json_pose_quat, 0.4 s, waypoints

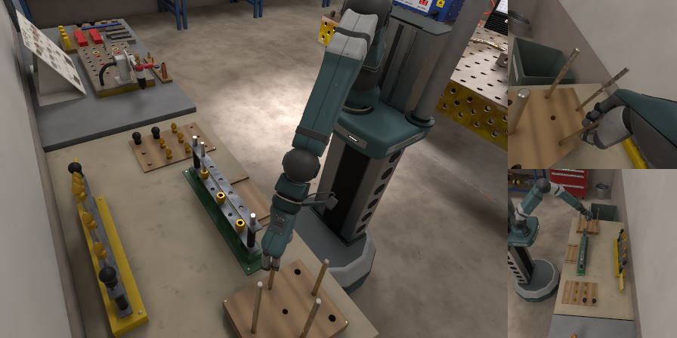R 597 303 173, 0 0 -100, 88 47 0, 5, tips 15 35 125, 24 54 126, 7 55 126. Base. Camera 881 586 837, -43 -59 -69, -83 55 5
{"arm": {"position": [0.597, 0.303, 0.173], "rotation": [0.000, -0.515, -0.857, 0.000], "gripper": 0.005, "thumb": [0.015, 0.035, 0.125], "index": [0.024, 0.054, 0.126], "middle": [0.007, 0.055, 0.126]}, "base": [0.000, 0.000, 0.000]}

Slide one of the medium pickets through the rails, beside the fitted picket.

{"arm": {"position": [0.597, 0.303, 0.182], "rotation": [0.001, -0.515, -0.857, -0.001], "gripper": 0.000, "thumb": [0.016, 0.044, 0.122], "index": [0.023, 0.052, 0.124], "middle": [0.006, 0.052, 0.124]}}
